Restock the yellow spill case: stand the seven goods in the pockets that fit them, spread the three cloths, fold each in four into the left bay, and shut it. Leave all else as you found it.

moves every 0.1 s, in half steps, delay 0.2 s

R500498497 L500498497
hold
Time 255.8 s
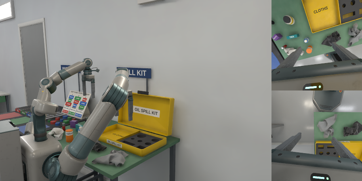C509 R480596582500600500436500577128e476547498 L406583690500600500564500423128e339555655

R500500497
Re506496502 Le499496504
hold
Re507486500 Le491488508
Re510484500 L498500496e490486510
Re511478498 Le487482511
Re513476499 Le486480512
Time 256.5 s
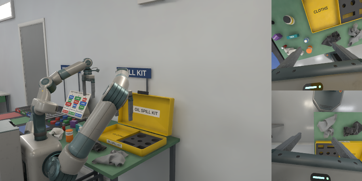C509 R480597582500600500436500577128e477546498 L406583690500600500564500423128e338554656

Re513474499 Le488478513
R500500497e513472499 Le487474515
Re516468499 Le487472515
Re516466499 Le485470517
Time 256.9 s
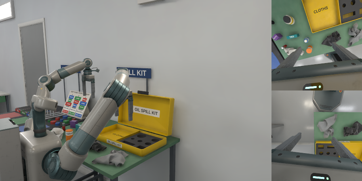C509 R480597582500600500436500577128e478542497 L406583689500600500564500423128e335550657

Re517464500 Le485468517
Re517462500 L500500497e484468518
Re517460500 Le485466517
Re518460503 Le487466518
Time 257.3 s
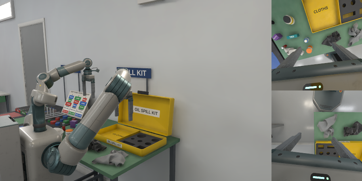C509 R481597582500600500436500577128e480536497 L406583690500600500564500423128e332545660

Re518460503 Le487466518
Re519460504 Le488466516
Re518460506 Le490466517
Re518460506 Le490466517
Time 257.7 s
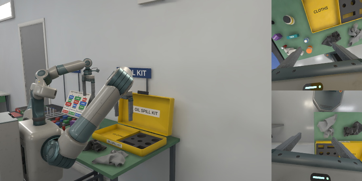C509 R481597582500600500436500577128e483529497 L406583690500600500564500423128e329540662

Re517460507 Le491464516
Re517460507 Le493464517
Re518460509 Le494464515
Re517460510 Le494464515
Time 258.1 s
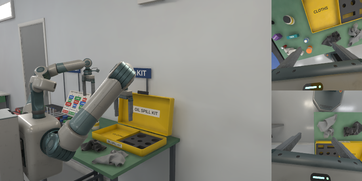C509 R480597582500600500436500577128e485522497 L406583690500600500564500423128e327534665

Re517462510 Le494464515
Re516462512 Le495466516
Re516462512 Le497466515
Re515462513 Le498466516
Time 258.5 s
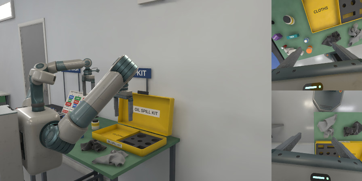C509 R481597582500600500436500577128e488515498 L406583690500600500564500423128e325528667

Re515462513 L500496497e499466514
Re514462515 Le499466514
Re514464515 Le501466513
R500496497e512468514 Le501472513
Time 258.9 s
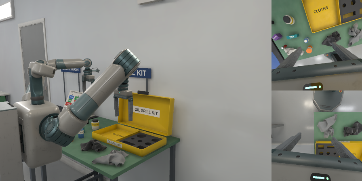C509 R481597582500600500436500577128e490509500 L406583690500600500564500423128e323522669

Re511476513 Le502476511
Re509480512 Le503482510
Re508484509 Le502484507
hold
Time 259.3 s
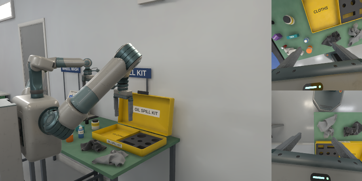C509 R480597582500600500436500577128e492503501 L406583690500600500564500423128e323517671

R498498496e507492508 L498496496e505490504
Re505494506 Le505492504
hold
hold
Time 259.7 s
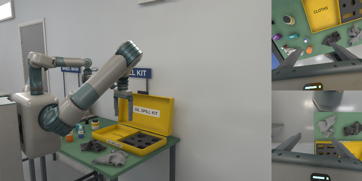C509 R480597582500600500436500577128e493500502 L406583690500600500564500423128e322515672

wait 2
L500496497
L496494499
L492494501502498501500
L485494504503496500500
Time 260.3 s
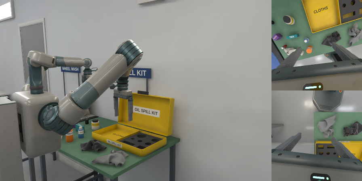C509 R480597582500600500436500577128e493499503 L406583690500600500564500423128e322514672

L478492509503496500500
L472492511504494501500e483494493
L465490517504494501500e480492490
L460490518504492501500e477490488
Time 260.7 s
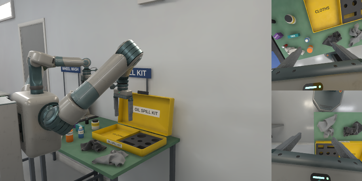C509 R480597582500600500436500577128e493499503 L404582691500600501566501425128e321514672

L453488520504490501500e471494489
L447490521506488502500e467494488
L441490523506488502500e462496487
L435490524506488502500e456498485
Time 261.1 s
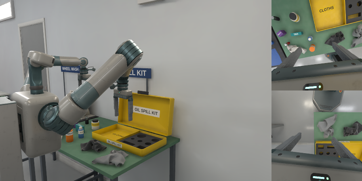C509 R480597582500600500436500577128e493499503 L397581695500600503569503428128e316513670

L431492523506486502500e453500483
L426494523506486502500e450500480
L422496522504484501500e447504481
L417498521504484501500e443506480
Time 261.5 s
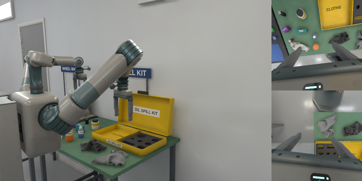C509 R480597582500600500436500577128e493499503 L387580699499600507574505433128e308513668

L414502519504484501500e443510480
L413506518504484501500e441514479
L413512513502484501500e441518479
L413516510500484500500e440524481
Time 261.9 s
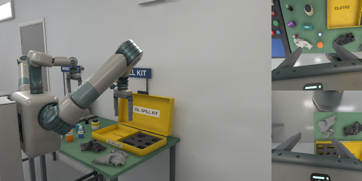C509 R480596582500600500436500577128e493499503 L373580703498600509580507440128e297514664

L415522507500484500500e441528482
L418526504498484499500e441532482
L423532500498486499500e443536483
L425538497498486499500e445540484
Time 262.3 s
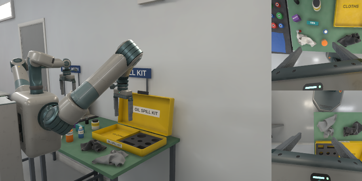C509 R480597582500600500436500577128e493499503 L359584706498600509585506448128e286519661

L433542493497488498500e448546486
L438548489496488499500
L445552487494490498500
L453556486494492498500e462554494
